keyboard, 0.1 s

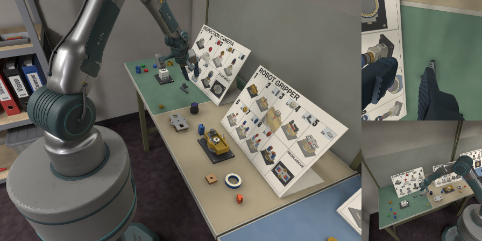R 37 579 1047, 22 90 37, -94 30 -18, 31. Base. Camera 706, 0 63 77, 100 0 0

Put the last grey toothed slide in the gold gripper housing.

> a7 f9 w20 k5 q5 j2
